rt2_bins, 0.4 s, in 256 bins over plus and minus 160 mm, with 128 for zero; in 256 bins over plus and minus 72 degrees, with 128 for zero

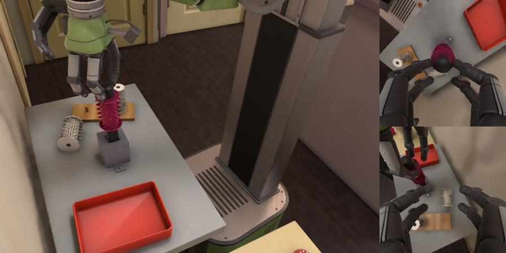R 528 -70 221, 31 59 -74, 88 -47 0, 59, tips 18 -38 147, 18 37 146, -18 37 146, -18 -37 146. L 510 52 204, 0 1 -100, 74 67 0, 33, tips 18 25 147, 18 -25 147, -18 -24 146, -18 24 146. Base. Camera 682 576 591, -46 -58 -67, -82 56 7

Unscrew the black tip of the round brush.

0 128 128 128 128 128 128 137 128 128 128 128 128 128 128 128 128 128 128 128 116 125 129 127 128 36 188 128 128 128 128 128 128 128 128 128 128 128 128 128 128 128
